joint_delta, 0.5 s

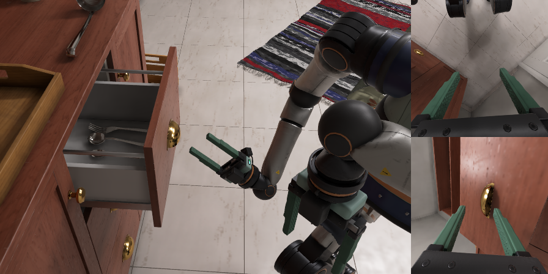R joints -26 29 -20 80 -115 -102 50, 260 -446 57, 53 -54 65, 46 -46 -76, 56. L joints 103 8 -84 85 102 -98 79, 410 -19 246, 0 0 -100, 0 100 0, 80. Torso joints 164. Camera 759 135 773, -49 -56 -67, -75 66 0

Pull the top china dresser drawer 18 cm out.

R475463510499458487504524 L500500500501500501500500
